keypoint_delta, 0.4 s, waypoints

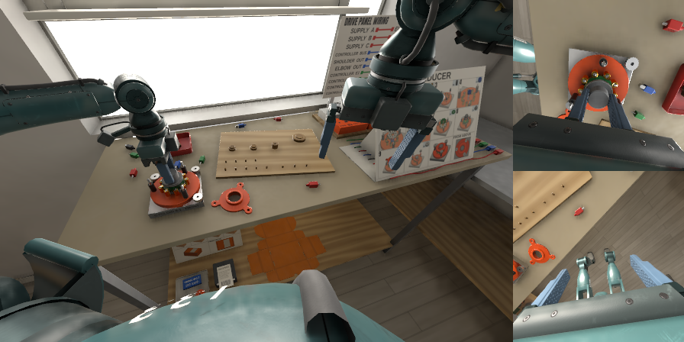R 181 206 260, 0 100 0, 97 0 -26, 110. L -231 342 358, 0 100 0, -21 0 98, 35. Base. Camera 425, 0 68 73, 100 0 0

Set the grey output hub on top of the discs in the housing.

L500507500501499494498499505 B500500500
